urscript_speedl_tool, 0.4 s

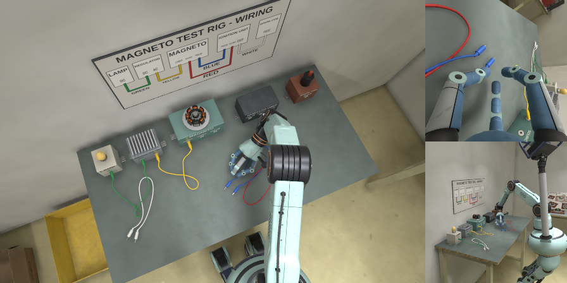R 97 1128 254, -53 58 -62, -85 -41 34, 23, tips 0 -19 146, 17 10 146, -17 9 146. Base. Camera 2003, 1 95 32, 100 -1 0

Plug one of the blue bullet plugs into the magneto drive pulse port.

speedl(in_tool([-0.008, -0.013, 0.011, 0.00, 0.00, 0.00]), a=5)
rq_move(215)
set_thumb([0.000, 0.000, 0.000])
set_index([0.000, 0.000, 0.000])
set_middle([0.000, 0.000, 0.000])
set_base([0.000, 0.000, 0.000])
